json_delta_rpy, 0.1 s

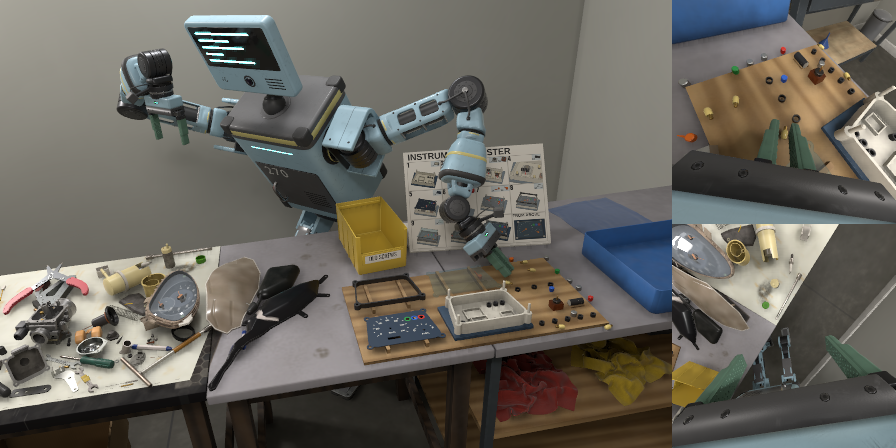R 393 -179 376, 0 0 -100, 0 -100 0, 110. L 99 721 48, -3 72 -69, 100 4 0, 15. Base. Camera 1243 1065 792, -70 -55 -46, -59 81 -7

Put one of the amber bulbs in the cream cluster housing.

{"left": {"position": {"x": 0.8, "y": 0.4, "z": -1.6}}}
